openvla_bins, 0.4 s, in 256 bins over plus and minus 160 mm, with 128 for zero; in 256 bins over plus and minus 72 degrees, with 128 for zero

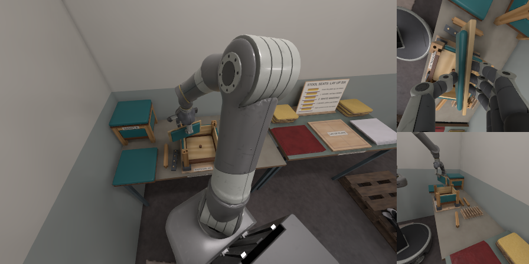R -77 -26 830, -9 51 85, -44 -79 42, 18, tips 0 -21 174, 30 20 177, 0 20 177, -30 20 177. Base. Head -32 49. Camera 969, 0 -66 -75

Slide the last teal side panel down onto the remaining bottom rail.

186 160 102 127 144 145 6 128 128 128 128 128 128 128 128 128 128 128 128 128 128 128 128 128
